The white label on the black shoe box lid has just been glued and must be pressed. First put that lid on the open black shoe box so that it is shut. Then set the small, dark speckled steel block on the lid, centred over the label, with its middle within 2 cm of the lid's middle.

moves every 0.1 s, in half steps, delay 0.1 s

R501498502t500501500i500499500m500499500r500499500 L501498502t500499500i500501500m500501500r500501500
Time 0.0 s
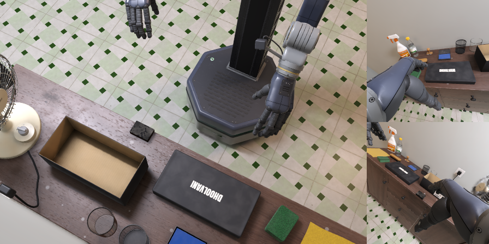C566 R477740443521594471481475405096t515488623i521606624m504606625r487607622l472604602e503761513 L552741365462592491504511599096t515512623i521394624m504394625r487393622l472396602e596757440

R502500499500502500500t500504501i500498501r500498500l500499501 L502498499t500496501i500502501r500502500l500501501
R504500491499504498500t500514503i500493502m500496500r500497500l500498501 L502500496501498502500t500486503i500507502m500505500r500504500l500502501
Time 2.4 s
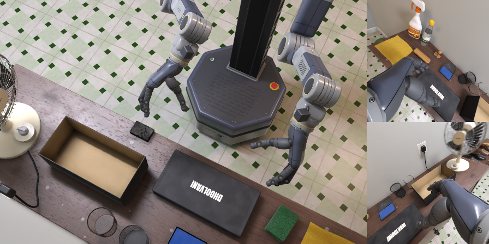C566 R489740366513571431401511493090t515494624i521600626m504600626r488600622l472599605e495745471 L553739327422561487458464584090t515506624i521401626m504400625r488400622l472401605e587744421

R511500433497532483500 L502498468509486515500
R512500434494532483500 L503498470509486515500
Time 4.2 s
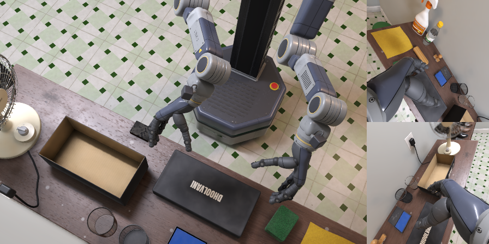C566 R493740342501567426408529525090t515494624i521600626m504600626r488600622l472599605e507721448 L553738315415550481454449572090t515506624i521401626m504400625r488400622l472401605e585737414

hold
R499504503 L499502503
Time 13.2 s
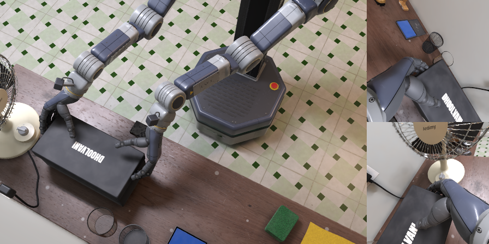C566 R405771364498564423407527524090t515494624i521600625m504600625r488600621l472599605e471760460 L460770340414547478454451574090t515506624i521401625m504400626r488400622l472401605e549753422

R506524499504500495500 L503516501505502497500
R507522500 L504514502
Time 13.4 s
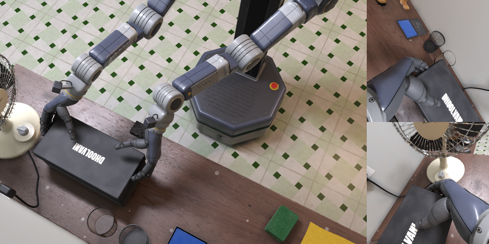C566 R405774364500566424407529525090t515494624i521600625m504600625r488600621l472599605e470758460 L459772340415549479453451573090t515506624i521401625m504400625r488400622l472401605e549750421

R509516499 L502512503
R507512500 L502510503
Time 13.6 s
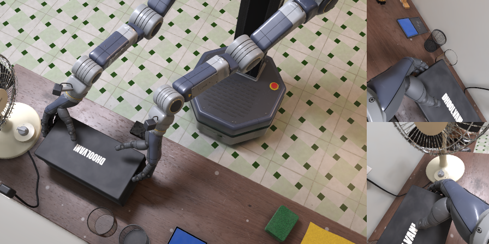C566 R405776364500566425408529525090t515494624i521600625m504600625r488600621l472599605e471758460 L460774340415549480453450573090t515506624i521401625m504400625r488400622l472401605e549750421

R507508500 L502508503
Ri501498501m501495501l501500500 Li499500501
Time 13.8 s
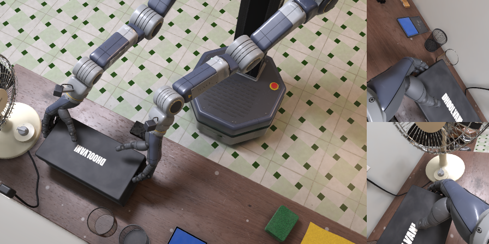C566 R405777364500566425408529525090t515494624i521600625m504600625r488600621l472600605e471759460 L460775340415549480453450573090t515506624i521401625m504400625r488400622l472401605e549750421

L502502503
R506504499m500495501
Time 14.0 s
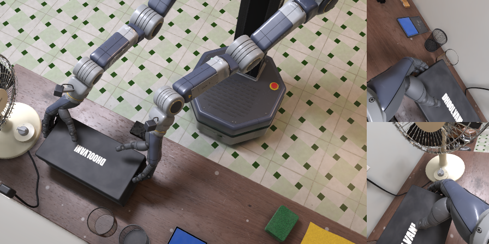C566 R405778364500566425408529525090t515494624i521600626m504600625r488600621l472600605e471759460 L460775340415549479453450573090t515506624i521400626m504401625r488400622l472401605e549750421

Li500501500
R506500499 L502500503
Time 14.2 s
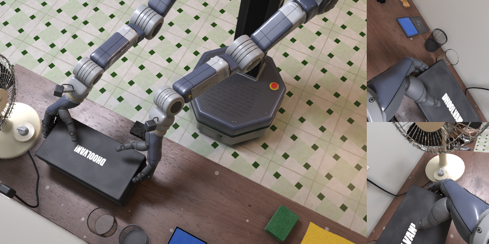C566 R405778364500566425408529525090t515494624i522599626m505599625r488600622l473600605e471759460 L460775340415549479453450573090t515506624i520400626m505401625r488400622l472401605e549750421

R499498503i499498500l499500500 L509498499
R495494510 L520496497
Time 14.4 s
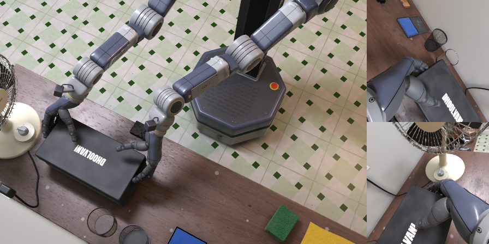C566 R405778364500566425408529525090t515494624i522599626m505599626r488600622l473600605e471759460 L460775340415549480453450573090t515506624i521400626m505401625r488400622l472401605e549750421

R499476522 L535488495
R510454531i500501500m499500500 L552478494500500500500m499500500
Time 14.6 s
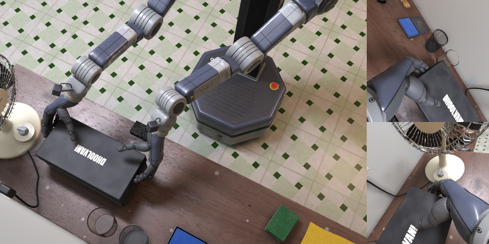C566 R404777365501566425408529525087t515494624i521597626m504596626r488600622l472598605e470759460 L462775339415549480454450573088t515506624i521401626m504405626r488400622l472401605e550753421

R526436543503504505500i500502499m500503499 L570470495500500496500m500497500
R542432547506510513500m500504499 L582464497499500491500m500496500
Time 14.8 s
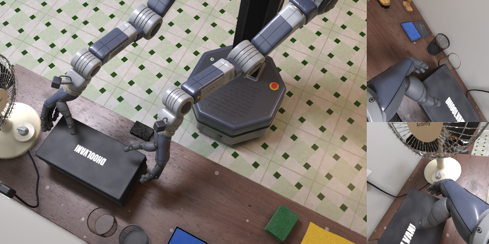C566 R405771369500566425408529525088t515494624i521598626m504596626r488600622l472598606e470761461 L468772339416550480453450573088t515506624i521401626m504405626r488400622l472401605e551757422

R568458543508512516500i500501500e514538512 L590462497501502486500
R592494533509514515500e526550512 L591464496501506478500
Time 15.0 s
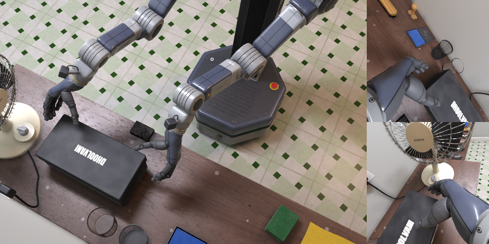C566 R410764374493568427407523530089t515494624i521599625m504598625r488600622l472598606e471764463 L477768338418553480452452573089t515506624i521401626m504402626r488400622l472401605e554762422

R601524520509514515500 L593468495501506474500
R601542511509514518500 L593470495499504472500
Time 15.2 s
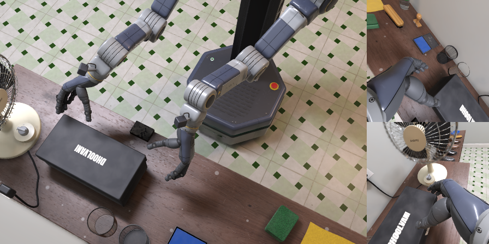C566 R420765377485570430408516536090t515494624i521600626m504599625r488600622l472598606e473769464 L487765338422560482449457574090t515506624i521401626m504401626r488400622l472401605e556764420

R600550510509514518500 L594472497499504472500
R601552509508514516500 L594476497501506474500
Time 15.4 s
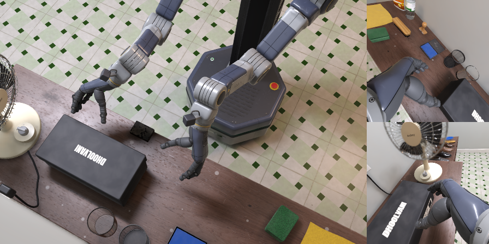C566 R430770378477570433409509541090t515494624i521599626m504599625r488600622l472598606e478776465 L497762338428568483446462575090t515506624i521401626m504401626r488400622l472401605e558764418

R601550509506510513500 L594478497501506474500
R598550511505506509500 L594476497501504474500
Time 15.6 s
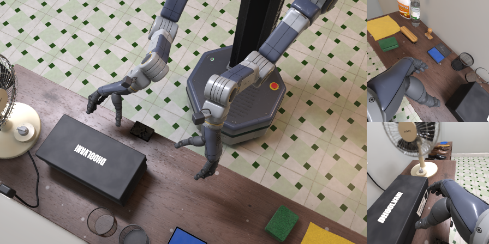C566 R441776379469570436411502546090t515494624i521599626m504599625r488600622l472598606e483780466 L507760337435574484445467577090t515506624i521401626m504401626r488400622l472401605e560764416

R593550511 L591476496501504474500
R588552510 L588478498501504474500
